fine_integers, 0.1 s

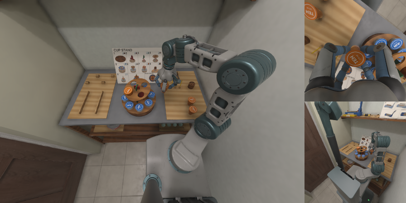R 466 68 216, 4 2 -100, 27 96 3, 47, tips 0 -33 157, 33 0 157, 0 34 158, -34 0 157. Base. Camera 10 162 729, 54 -1 -84, -2 -100 0
46624,6831,21600,4279,30799,429,4715,0,-3252,15734,3341,0,15710,0,3363,15754,-3354,0,15695,0,0,0

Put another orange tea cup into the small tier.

47397,10800,25703,4327,30133,1598,3240,0,-2780,15580,2766,0,15527,0,2607,15491,-2870,0,15520,-2,1,-1
